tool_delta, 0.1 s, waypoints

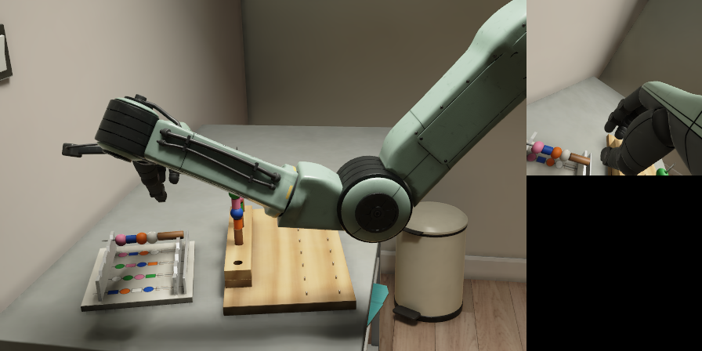R -189 404 1062, 0 91 41, 17 -41 90, 23, tips 19 35 149, 31 76 150, 8 77 150, -14 48 80. Camera 567, -2 35 94, 100 5 0

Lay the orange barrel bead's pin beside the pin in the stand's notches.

R473499462494526521501t500500500i500500500m500500500r500500500
